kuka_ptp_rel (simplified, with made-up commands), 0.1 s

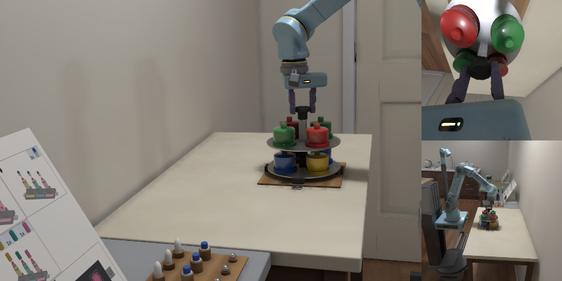R joints 31 17 13 108 -22 65 35, 476 -151 1032, 0 0 -100, 93 37 0, 38. Torso joints 489. Base. Camera 265 1160 1287, 31 -92 -24, -95 -30 -6

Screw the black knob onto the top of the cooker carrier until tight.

PTP_REL {A1 -1.37, A2 0.14, A3 -2.51, A4 -0.33, A5 1.31, A6 0.21, A7 10.05}
GRIP(28.5)
